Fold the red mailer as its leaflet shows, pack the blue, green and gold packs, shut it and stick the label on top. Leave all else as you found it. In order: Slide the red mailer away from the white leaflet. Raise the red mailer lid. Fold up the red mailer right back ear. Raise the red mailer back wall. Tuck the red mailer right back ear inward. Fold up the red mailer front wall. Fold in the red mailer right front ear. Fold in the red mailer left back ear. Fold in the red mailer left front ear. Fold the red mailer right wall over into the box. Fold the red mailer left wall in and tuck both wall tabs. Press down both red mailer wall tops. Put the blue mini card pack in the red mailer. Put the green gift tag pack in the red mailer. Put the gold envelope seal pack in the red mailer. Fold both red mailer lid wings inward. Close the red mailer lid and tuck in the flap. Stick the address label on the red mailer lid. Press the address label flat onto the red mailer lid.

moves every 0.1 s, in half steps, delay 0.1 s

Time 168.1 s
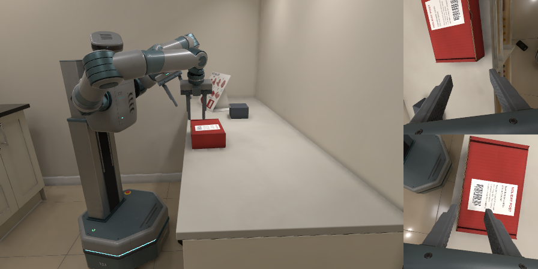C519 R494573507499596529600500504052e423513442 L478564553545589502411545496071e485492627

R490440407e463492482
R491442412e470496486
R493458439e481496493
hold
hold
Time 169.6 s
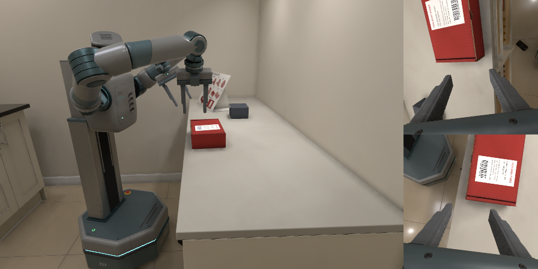C519 R492560487498596529600500504070e415511438 L478564553545589502411545496071e485492627

done
